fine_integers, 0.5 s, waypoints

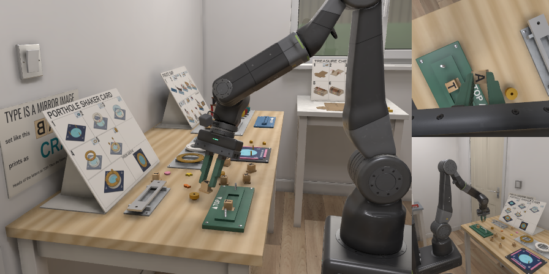R 461 81 86, 20 32 -92, 96 -26 12, 19. Base. Camera 179 961 452, 30 -92 -26, -95 -31 -1
46098,8058,8642,-23278,-18296,-5527,1889,0,0,0

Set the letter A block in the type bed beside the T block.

40806,5087,6235,-19400,-21861,-5156,1085,-24,-1,0
